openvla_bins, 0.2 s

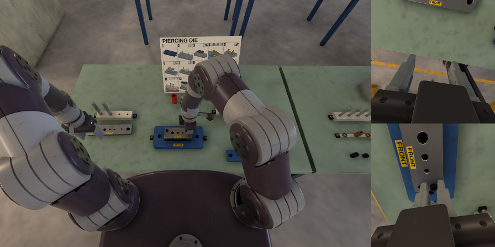R 17 29 883, 0 48 88, -10 -87 48, 18. L -381 49 743, 0 49 87, 100 -1 0, 63. Base. Head -1 61. Camera 1729, 0 -48 -88

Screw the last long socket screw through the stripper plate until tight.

128 128 128 127 84 47 48 128 128 128 128 128 128 171 128 128 128 128 128
